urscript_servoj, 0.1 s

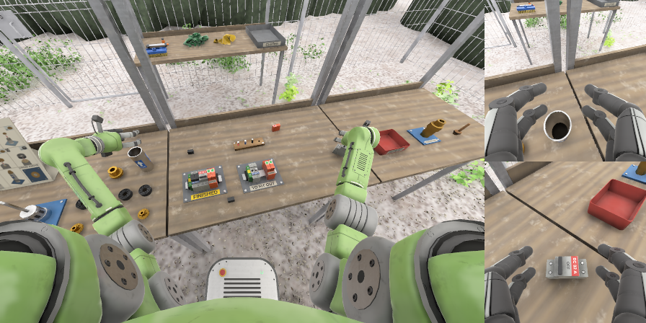R joints 28 3 67 29 10 -64 118, 654 -529 100, 57 -42 -71, -59 -81 0, 94, tips 18 -55 147, 18 56 147, -18 55 147, -18 -55 147. L joints 44 -14 76 55 66 -92 74, 587 466 213, 82 -6 -57, -9 -100 -1, 54, tips 18 35 147, 18 -35 146, -18 -35 146, -18 35 147. Torso joints 710. Base. Head 0 54. Camera 106 0 706, 58 0 -81, 0 -100 0
servoj([0.4876, 0.0502, 1.1771, 0.5055, 0.1820, -1.1208, 2.0515]) # right
rq_move(64) # right
set_thumb([0.018, -0.055, 0.147]) # right
set_index([0.018, 0.056, 0.147]) # right
set_middle([-0.018, 0.055, 0.147]) # right
set_ring([-0.018, -0.055, 0.147]) # right
servoj([0.7593, -0.2364, 1.3340, 0.9576, 1.1542, -1.6115, 1.2986]) # left
rq_move(145) # left
set_thumb([0.018, 0.035, 0.147]) # left
set_index([0.018, -0.035, 0.146]) # left
set_middle([-0.018, -0.035, 0.146]) # left
set_ring([-0.018, 0.035, 0.147]) # left
set_torso([0.710])
set_base([0.000, 0.000, 0.0000])
set_head([-0.0006, 0.9496])

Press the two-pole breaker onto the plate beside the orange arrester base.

servoj([0.4893, 0.0571, 1.1012, 0.4968, 0.1465, -1.0263, 2.0318]) # right
rq_move(79) # right
set_thumb([0.018, -0.050, 0.147]) # right
set_index([0.018, 0.049, 0.147]) # right
set_middle([-0.018, 0.048, 0.147]) # right
set_ring([-0.018, -0.048, 0.147]) # right
rq_move(146) # left
set_thumb([0.018, 0.036, 0.147]) # left
set_ring([-0.018, 0.036, 0.147]) # left
set_base([0.000, 0.000, 0.0003])
